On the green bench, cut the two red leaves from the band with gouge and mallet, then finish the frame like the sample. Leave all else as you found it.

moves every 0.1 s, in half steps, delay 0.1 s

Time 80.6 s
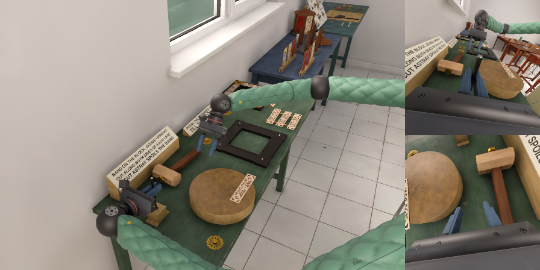C535 R505704508471586457416499554048e637657581 L460691452552516584585500447008e543686345

R585484408535496477500
R587484405535496477500
R585488408535498477500
R583498408531498478500
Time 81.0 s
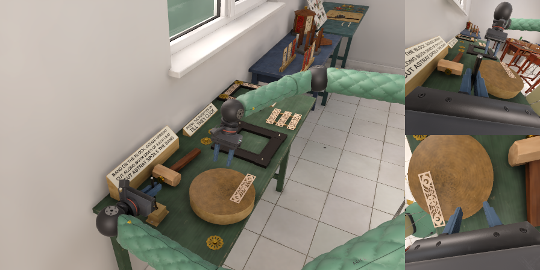C535 R524701487488598483415499552048e628645576 L460691452552516584585500447008e543686345

R579512414528498481500
R566522428521496486500
R547524446514498490500
R529522471508500493500
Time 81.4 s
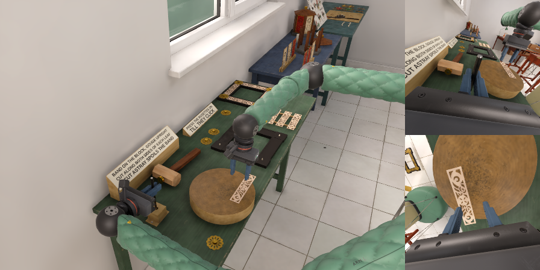C535 R536704473498600497414500551048e620642568 L460691452552516584585499447008e543686345

R513514488
hold
hold
hold
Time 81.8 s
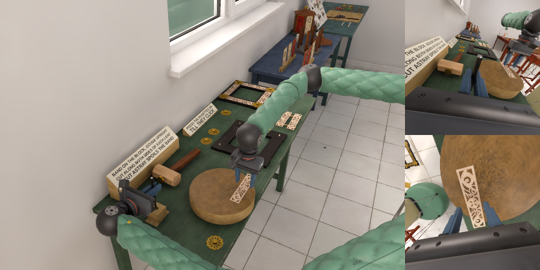C535 R538707470500600500414500551048e619643567 L460691452552516584585500447008e543686345

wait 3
L504492501
L504488501
L505488503
L506492507
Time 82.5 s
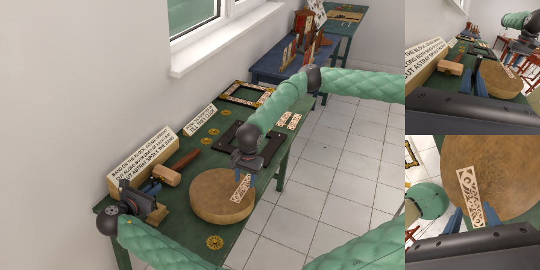C535 R538707470500600500414500551048e619643567 L460690452552516584585500447008e543686345

L506500505
L505506503
hold
hold
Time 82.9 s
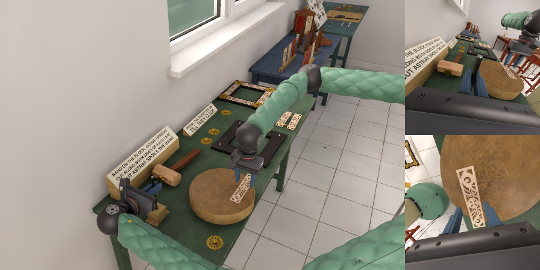C535 R538707470500600500414500551048e619643567 L460691453552516584585500447008e543686345

hold
hold
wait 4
R502504499 L504500499
R502512499 L504508499
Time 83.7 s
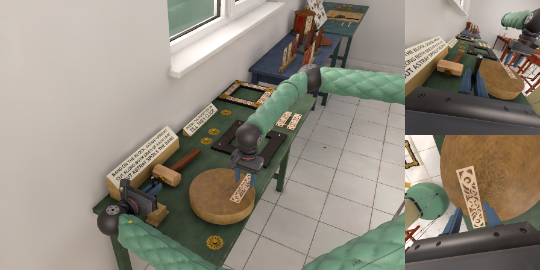C535 R538708470500600500414500551048e619643567 L460691453552516584585500447008e543686345

R502522499 L502522501
R502524499 L502532501
R502518499 L502532501
R502506499 L504524499
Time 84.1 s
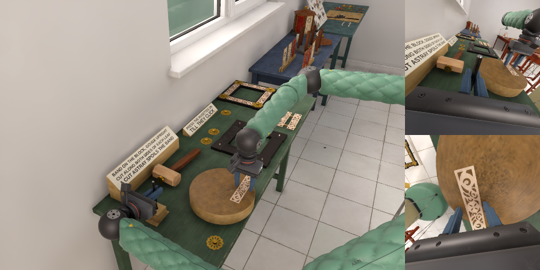C535 R538713470500600500414500551048e619646566 L460698453552516584585500447008e544688347

R502500499 L504514501
L504506501
L502500501
hold
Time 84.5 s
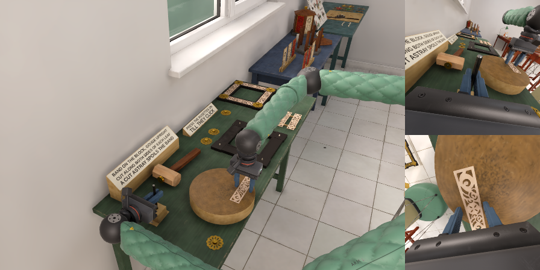C535 R537713470500600500414500551048e619646566 L460700453552516584585500447008e544689347

hold
hold
R502498501
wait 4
R504498501500500500486 L504496501500500500522
hold
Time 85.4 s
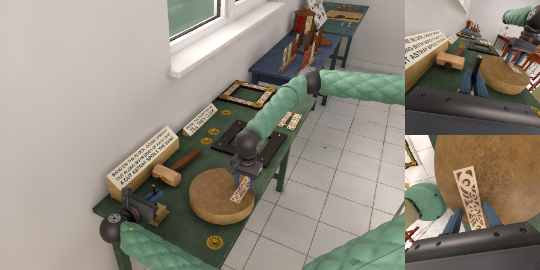C535 R537713470500600500414500551048e619646566 L460700453552516584585500447008e544689347

hold
L502496499
hold
R502498499500500500497
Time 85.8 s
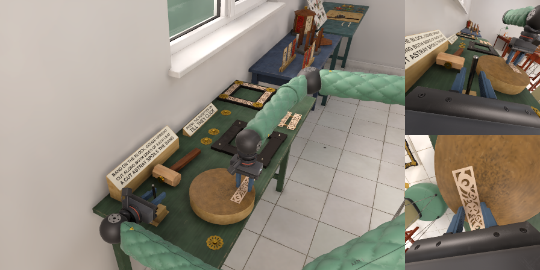C535 R538713470500600500414500551036e619646566 L460700453552516584585500447030e544689347

hold
hold
R502494501 L498494492
R506490507 L492492481
R516484525 L481490464
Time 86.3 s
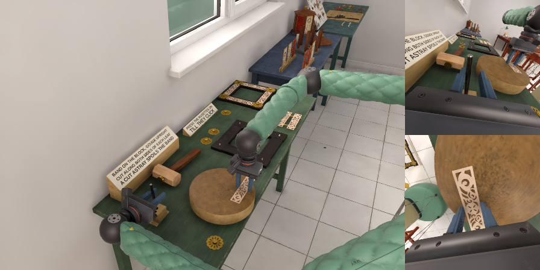C535 R538713470500600500414500551036e619646566 L460700452552516584585500447030e544689347

R529480548 L475486451
R544480579 L473478445499498502500
R556486598 L482468445496492501500
R561492607500502500500 L499450446492482500500
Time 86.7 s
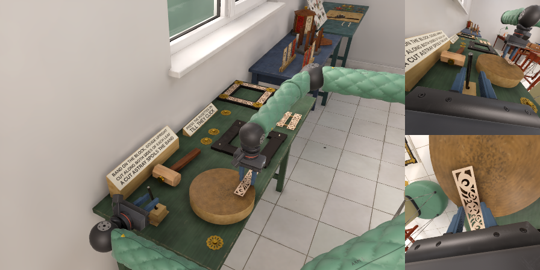C535 R544710481500600500414500551036e630644578 L454698442551516584585500448030e543685343

R562496609 L516430447485472500500
R562496609 L530412447481462499500
R563496608 L542410450481456499500e546456361
R562498611 L547428448479452500500
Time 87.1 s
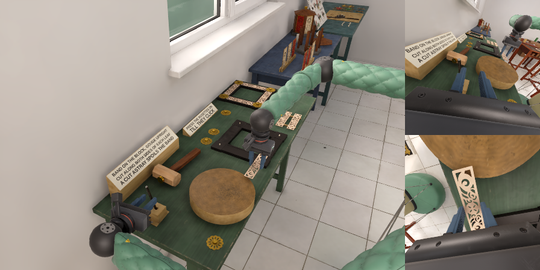C535 R556709503500600500414500552036e649642594 L457684432532526591595495468030e552679315

R563500613 L551450445477450499500
R561500613500502500500e594492551 L551474441475446499500
R560500610e593488545 L553488440477446499500
R557512602 L553494438477448501500
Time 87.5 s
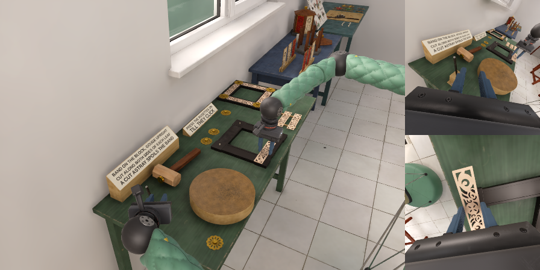C535 R569710526499600500415499552036e671640605 L467675420498542591600493505030e566659285

R552528591 L552494437475448499500
R539542570 L550494437475450499500
R526542546 L547494442479454498500
R514534525 L538494453483462499500
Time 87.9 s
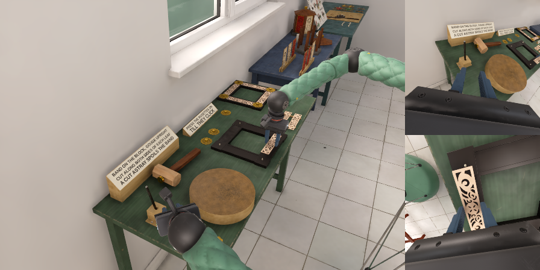C535 R579716543499600500415500553036e685643610 L477674408468556576591497541030e579634269

R507520510 L528494467487472500500
R501506502 L514496483494486500500
hold
L504498499
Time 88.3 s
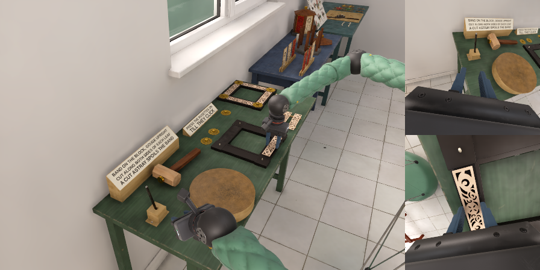C535 R580720545500600500415500553036e686644610 L482674402456561566583500556030e583628266

hold
hold
R504498501
hold
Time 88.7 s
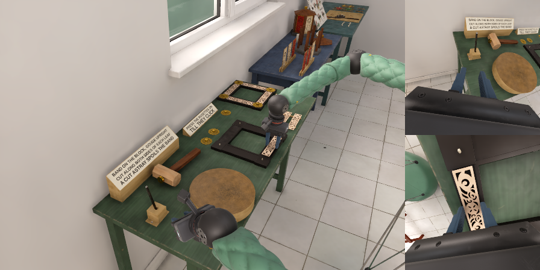C535 R580720545500600500415500553036e686644610 L482674401456561566583500556030e583628265

hold
hold
R500500500
R498502501
R498506501
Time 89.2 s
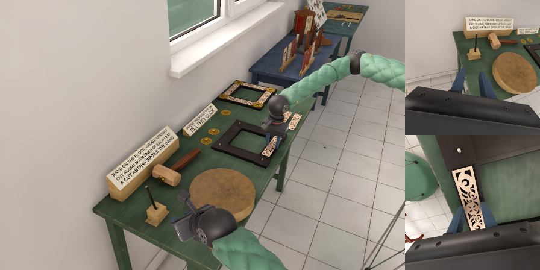C535 R579721545500600500415500553036e686644610 L482674401456561566583500556030e583628265

R501506502
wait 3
R502498499
hold
hold
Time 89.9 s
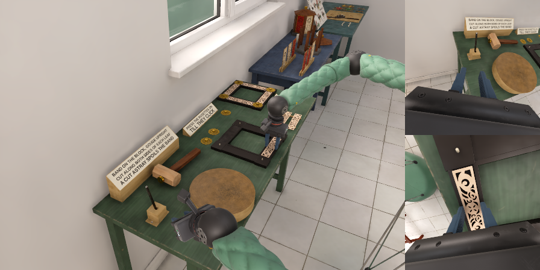C535 R579722545500600500415500553036e686645610 L482674401456561566583500556030e583628265

hold
hold
hold
R502500501
hold
hold
R502500501500500500507
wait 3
R504496499
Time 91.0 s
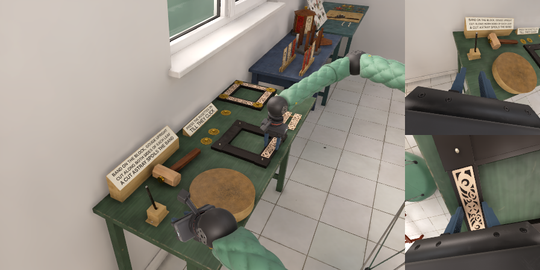C535 R579722545500600500415500553043e686645610 L482674401456561566583500556030e583628265

R504490499
R502488499
hold
hold
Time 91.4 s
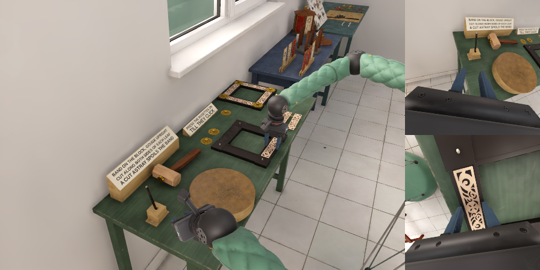C535 R579720545500600500415500553043e686644610 L482674402456561566583500556030e583628265

hold
R506488515500500500505
R510478533
R516470562
R523468585e548478515
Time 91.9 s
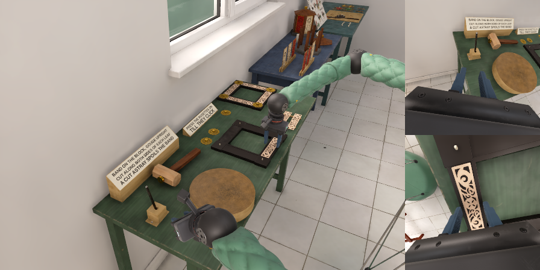C535 R580718549500600500415500552048e691642611 L482674402456561566583500556030e583628265

R527476605e555476515
R530486616
R530496622
R530498621500498500500
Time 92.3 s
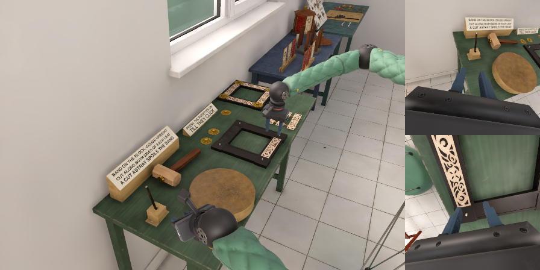C535 R585714571500600500415500553048e704638615 L482674401456561566583500556030e583628265

R530498622
R530498621
R529500619e537492504
R530502616
